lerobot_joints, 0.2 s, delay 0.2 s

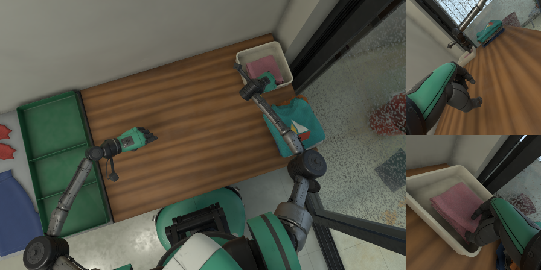R joints 55 48 -52 74 23 -85 97, 593 -455 35, 9 -3 -100, 27 -96 6, 18, tips 15 23 125, 15 70 125, 6 44 74, -10 41 66, -21 39 60. L joints 68 50 -77 92 129 -44 -76, 498 61 94, 9 -40 -91, -5 91 -41, 21, tips 15 -21 125, 15 -72 125, 6 -43 75, -10 -40 66, -22 -39 60. Torso joints 246. Base. Camera 284 -84 1164, 16 -6 -99, -32 -95 0
{"right_j1.pos": 54.8, "right_j2.pos": 48.4, "right_j3.pos": -52.1, "right_j4.pos": 74.1, "right_j5.pos": 23.0, "right_j6.pos": -85.0, "right_j7.pos": 96.6, "right_grip.pos": 19, "right_thumb_x.pos": 14.7, "right_thumb_y.pos": 23.4, "right_thumb_z.pos": 124.6, "right_index_x.pos": 15.4, "right_index_y.pos": 70.2, "right_index_z.pos": 125.3, "right_middle_x.pos": 5.8, "right_middle_y.pos": 43.6, "right_middle_z.pos": 74.0, "right_ring_x.pos": -9.5, "right_ring_y.pos": 40.5, "right_ring_z.pos": 66.1, "right_little_x.pos": -21.3, "right_little_y.pos": 38.8, "right_little_z.pos": 59.5, "left_j1.pos": 68.4, "left_j2.pos": 50.5, "left_j3.pos": -77.4, "left_j4.pos": 92.5, "left_j5.pos": 129.0, "left_j6.pos": -44.4, "left_j7.pos": -75.8, "left_grip.pos": 22, "left_thumb_x.pos": 15.1, "left_thumb_y.pos": -21.3, "left_thumb_z.pos": 124.5, "left_index_x.pos": 15.1, "left_index_y.pos": -72.4, "left_index_z.pos": 125.3, "left_middle_x.pos": 6.0, "left_middle_y.pos": -43.1, "left_middle_z.pos": 74.6, "left_ring_x.pos": -9.5, "left_ring_y.pos": -39.8, "left_ring_z.pos": 65.8, "left_little_x.pos": -21.5, "left_little_y.pos": -39.0, "left_little_z.pos": 59.5, "t1.pos": 246.5, "forward.pos": 0.0, "left.pos": 0.0, "turn_left.pos": 0.0}

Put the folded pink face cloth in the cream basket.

{"right_j1.pos": 55.0, "right_j2.pos": 48.2, "right_j3.pos": -52.7, "right_j4.pos": 73.4, "right_j5.pos": 21.2, "right_j6.pos": -84.6, "right_j7.pos": 96.8, "right_grip.pos": 6, "right_thumb_x.pos": 14.8, "right_thumb_y.pos": 32.9, "right_thumb_z.pos": 124.6, "right_index_x.pos": 14.9, "right_index_y.pos": 62.6, "right_index_z.pos": 125.4, "right_middle_x.pos": 5.7, "right_middle_y.pos": 43.5, "right_middle_z.pos": 74.0, "right_ring_x.pos": -9.5, "right_ring_y.pos": 40.6, "right_ring_z.pos": 66.2, "right_little_x.pos": -21.0, "right_little_y.pos": 38.7, "right_little_z.pos": 59.3, "left_j1.pos": 68.4, "left_j2.pos": 50.5, "left_j3.pos": -77.4, "left_j4.pos": 92.4, "left_j5.pos": 129.0, "left_j6.pos": -44.4, "left_j7.pos": -75.8, "left_grip.pos": 23, "left_thumb_x.pos": 15.2, "left_thumb_y.pos": -20.7, "left_thumb_z.pos": 124.8, "left_index_x.pos": 15.0, "left_index_y.pos": -71.9, "left_index_z.pos": 125.3, "left_middle_x.pos": 6.0, "left_middle_y.pos": -43.1, "left_middle_z.pos": 74.7, "left_ring_x.pos": -9.5, "left_ring_y.pos": -39.8, "left_ring_z.pos": 65.8, "left_little_x.pos": -20.6, "left_little_y.pos": -39.1, "left_little_z.pos": 59.4, "t1.pos": 246.5, "forward.pos": 0.0, "left.pos": 0.0, "turn_left.pos": 0.0}
